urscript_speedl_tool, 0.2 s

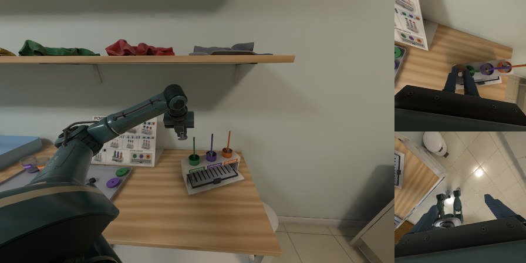R 422 55 75, 0 100 0, 83 0 -56, 110. L -68 269 515, 0 87 50, 100 0 1, 17. Base. Head 34 27. Camera 552, 0 45 89, 100 0 0

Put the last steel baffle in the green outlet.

speedl(in_tool([0.000, 0.000, 0.000, 0.00, 0.00, 0.00]), a=5) # right
rq_move(0) # right
speedl(in_tool([0.006, 0.040, -0.021, -0.05, 0.01, 0.11]), a=5) # left
rq_move(234) # left
set_base([0.000, 0.000, 0.00])
set_head([0.00, 0.00])
